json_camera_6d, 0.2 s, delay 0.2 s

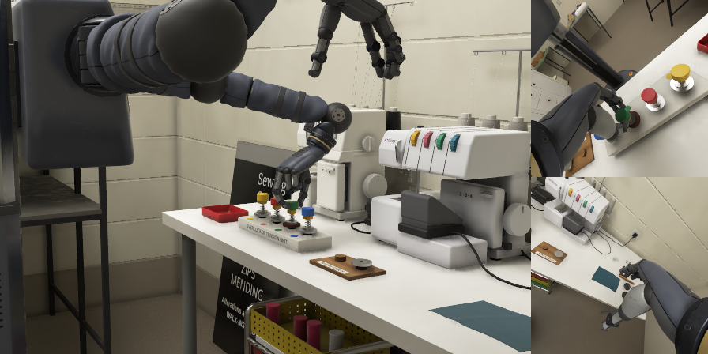R 125 -158 1025, -1 99 15, 91 -6 42, 96, tips 15 -12 123, 21 106 124, 4 106 125, -13 107 122, -28 104 102. L 63 58 1634, 0 99 15, 91 -6 40, 22, tips 15 -29 124, 24 -66 125, 6 -66 124, -10 -40 63, -21 -39 57. Base. Camera 1134, 1 -99 -15
{"right": {"position": [0.125, -0.158, 1.025], "rotation": [-0.420, -0.137, 0.897, 0.908, -0.056, 0.416], "gripper": 0.096, "thumb": [0.015, -0.012, 0.123], "index": [0.021, 0.106, 0.124], "middle": [0.004, 0.106, 0.125], "ring": [-0.013, 0.107, 0.122], "little": [-0.028, 0.104, 0.102]}, "left": {"position": [0.063, 0.058, 1.634], "rotation": [-0.404, -0.140, 0.904, 0.915, -0.057, 0.400], "gripper": 0.022, "thumb": [0.015, -0.029, 0.124], "index": [0.024, -0.066, 0.125], "middle": [0.006, -0.066, 0.124], "ring": [-0.010, -0.040, 0.063], "little": [-0.021, -0.039, 0.057]}, "base": [0.000, 0.000, 0.000]}

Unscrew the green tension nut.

{"right": {"position": [0.124, -0.158, 1.026], "rotation": [-0.420, -0.137, 0.897, 0.908, -0.057, 0.416], "gripper": 0.096, "thumb": [0.015, -0.012, 0.123], "index": [0.021, 0.106, 0.124], "middle": [0.004, 0.106, 0.125], "ring": [-0.013, 0.107, 0.122], "little": [-0.028, 0.104, 0.102]}, "left": {"position": [0.062, 0.058, 1.634], "rotation": [-0.899, -0.070, 0.432, 0.437, -0.130, 0.890], "gripper": 0.007, "thumb": [0.018, -0.056, 0.114], "index": [0.022, -0.054, 0.121], "middle": [0.006, -0.055, 0.120], "ring": [-0.010, -0.040, 0.058], "little": [-0.020, -0.040, 0.054]}, "base": [0.000, 0.000, 0.000]}
